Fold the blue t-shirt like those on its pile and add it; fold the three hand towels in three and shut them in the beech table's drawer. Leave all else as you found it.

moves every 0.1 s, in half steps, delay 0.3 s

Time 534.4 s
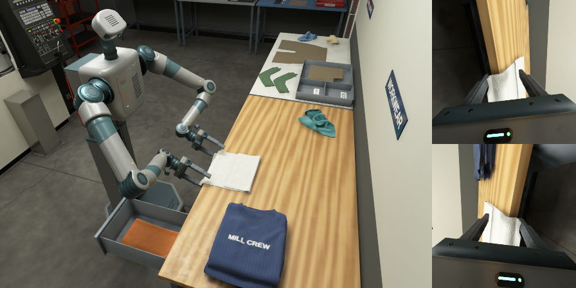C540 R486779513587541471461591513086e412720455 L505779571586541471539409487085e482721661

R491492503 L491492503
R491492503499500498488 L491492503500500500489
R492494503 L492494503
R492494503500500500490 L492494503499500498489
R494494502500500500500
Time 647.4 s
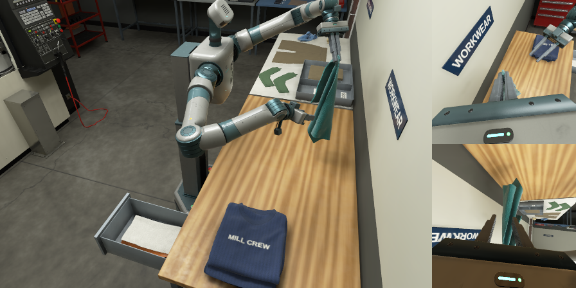C540 R603680519568547556436500577045e477663456 L638636562511574434401500483005e620618685

hold
hold
hold
hold
hold
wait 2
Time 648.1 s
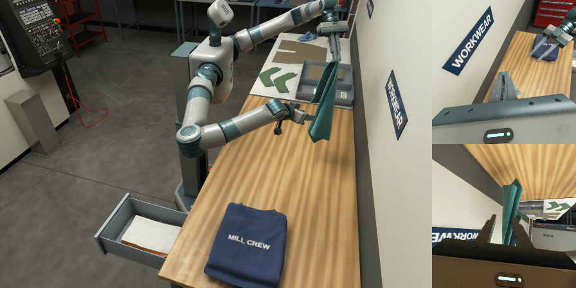C540 R603680519568547556436500577045e477663456 L638636562511574434401500483005e620618685

hold
hold
hold
hold
hold
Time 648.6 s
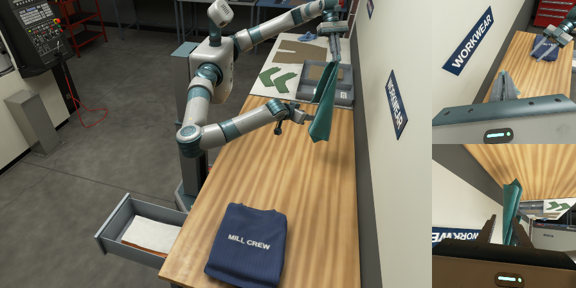C540 R603680519568547556436500577045e477663456 L638636562511574434401500483005e620618685

hold
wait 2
R498498507502502499500
R500500513
R499502521504502499500
R500502532506500498500
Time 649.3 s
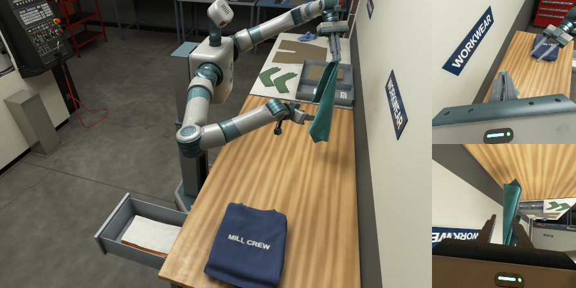C540 R603680519568547556436500577045e477663456 L638636562511574434401500483005e620618685

R502504544510502497500
R504506551511502496500
R505508559513504496500
R507508561513504496500
R510508562513504496500
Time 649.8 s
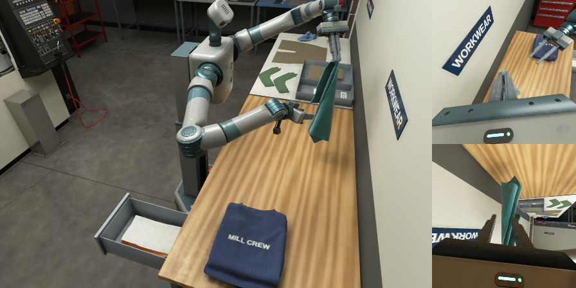C540 R603681523569544557437498578045e477664456 L638636562511574434401500483005e620618685

R511508560513502496497
R511508560513502496500
R511508560513502496500
R513506559513504496500
R515506560513504494500
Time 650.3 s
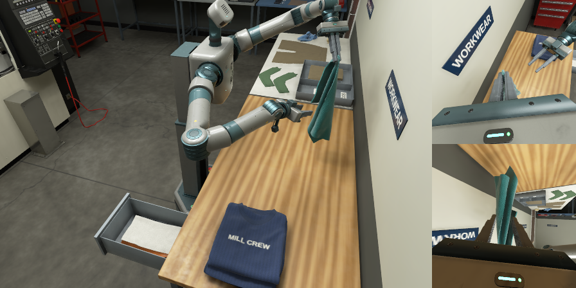C540 R605683536572536559439492579042e483668456 L638636562511574434401500483005e620618685

R517508560511504494500
R517508560508504498500
R518508557504506499500
R522508556502506499497e566544515
R524508555500506500500
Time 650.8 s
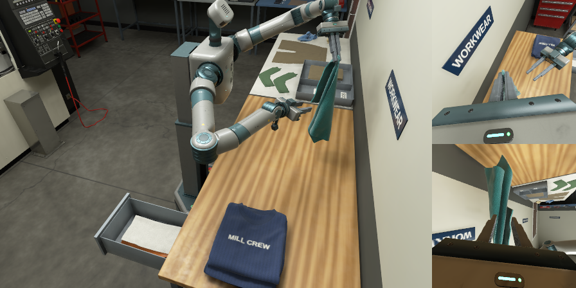C540 R609685548575528560441487580042e492674457 L638636562511574434401500483005e620618685

R526508555500506500497
R527508552500508500500
R527508550
R530510547499506498500
R533510544499506498500
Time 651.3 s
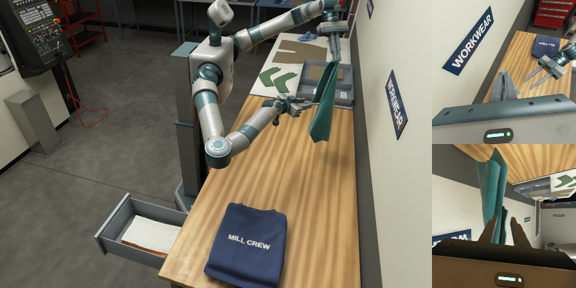C540 R614687559577527558444486582038e506684460 L638636562511574434401500483005e620618685

R538512538
R541510535500506500500
R540510527
R535508522
R526506515500502500500
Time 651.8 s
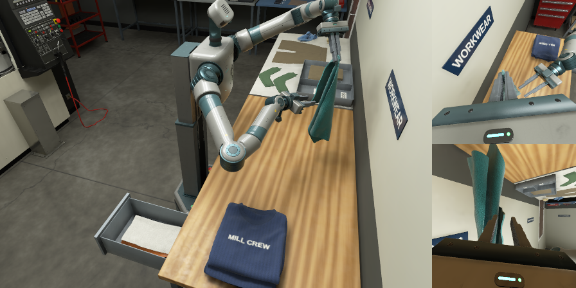C540 R620690567579527555447486584038e516692465 L638636562511574434401500483005e620618685

R514502512
R506500506
R501500504
hold
hold
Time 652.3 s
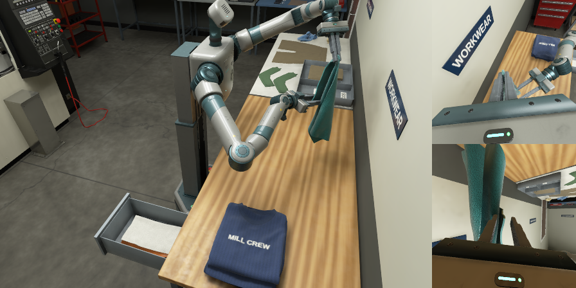C540 R628691571580527553449486585038e525696470 L638636562511574434401500483005e620618685

hold
hold
hold
hold
hold
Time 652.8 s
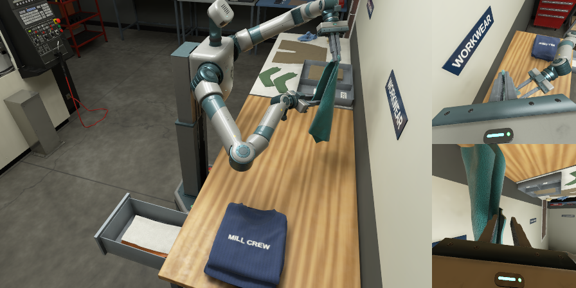C540 R628692571581527553449486585038e525697470 L638636562511574434401500483005e620618685

hold
hold
hold
hold
hold
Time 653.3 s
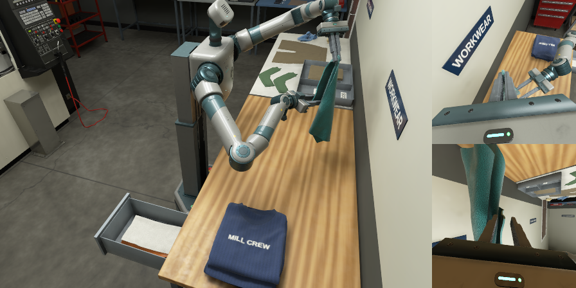C540 R628692571581527553449486585038e525697470 L638636562511574434401500483005e620618685

hold
hold
hold
hold
hold
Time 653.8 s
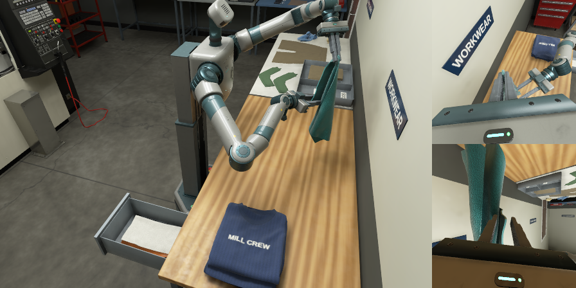C540 R628692571581527553449486585038e525697470 L638636562511574434401500483005e620618685

hold
hold
hold
hold
hold
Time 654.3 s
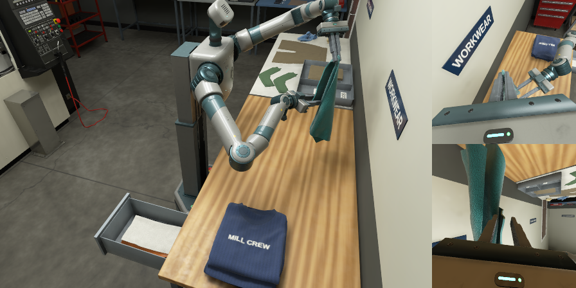C540 R628692571581527553449486585038e525697470 L638636562511574434401500483005e620618685

hold
hold
hold
hold
hold
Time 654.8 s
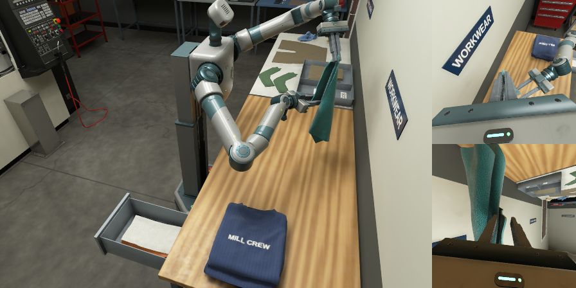C540 R628692571581527553449486585038e525697470 L638636562511574434401500483005e620618685

hold
hold
hold
hold
hold
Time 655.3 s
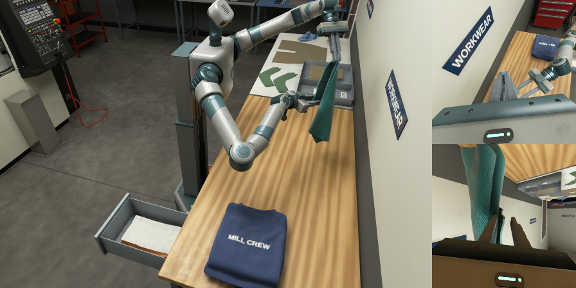C540 R628692571581527553449486585038e525697470 L638636562511574434401500483005e620618685

hold
hold
hold
hold
hold
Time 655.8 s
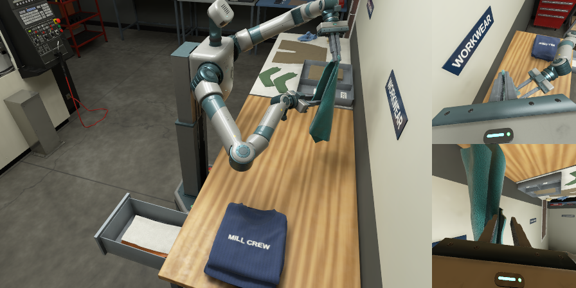C540 R628692571581527553449486585038e525697470 L638636562511574434401500483005e620618685

hold
hold
hold
hold
R499498503500500500490
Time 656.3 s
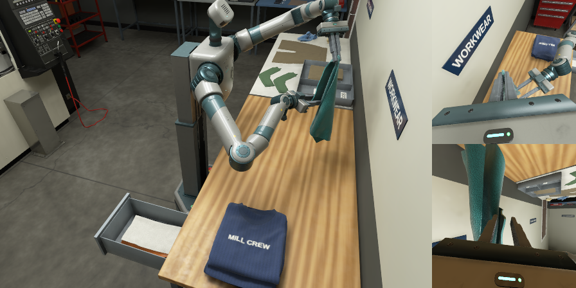C540 R628692571581527553449486585038e525697470 L638636562511574434401500483005e620618685

hold
R497496503500500500491
R496496501
R494496502500500500491
R496498499
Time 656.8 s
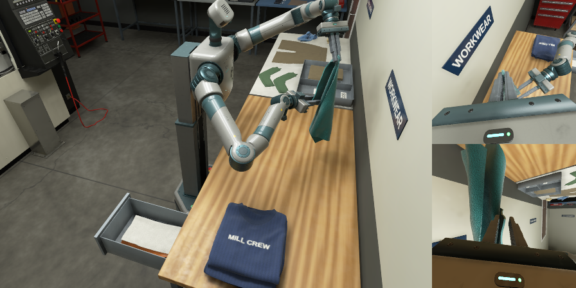C540 R628692571580527553449486585028e525697470 L638636562511574434401500483005e620618685

hold
R496498501
hold
R497498503500500500495
R499498503500500500495
